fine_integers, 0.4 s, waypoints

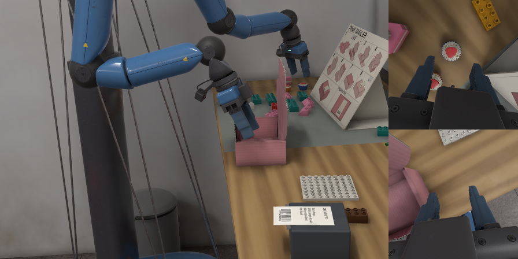R 394 -169 133, 42 1 -91, 0 -100 0, 48. L 402 674 78, 18 25 -95, 82 -58 0, 57. Base. Camera 708 -1496 611, -31 89 -33, 95 31 -6
39428,-16864,13310,-30627,-13,-6761,4847,40150,67396,7780,-26373,-13635,-4135,5726,0,0,0

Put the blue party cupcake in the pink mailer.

39415,-16870,13311,-30627,-13,-6764,4847,40649,68963,4147,-26378,-13638,-4132,5726,9,12,-1
